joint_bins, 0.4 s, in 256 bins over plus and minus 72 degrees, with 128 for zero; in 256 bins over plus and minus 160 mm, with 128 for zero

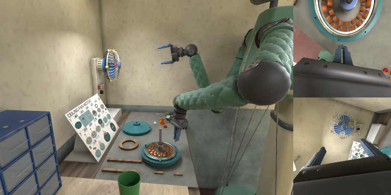R joints 19 -6 -27 134 -21 -75 78, 701 2 1346, 98 11 -16, -10 -42 -90, 110. L joints 53 70 -90 125 52 -71 -73, 518 367 912, 7 7 -100, 69 -72 0, 6. Torso joints 901. Base. Camera 401 1270 1403, 30 -92 -27, -95 -31 0

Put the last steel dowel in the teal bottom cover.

128 128 128 128 128 128 128 255 127 130 128 127 128 131 125 1 128 128 128 128
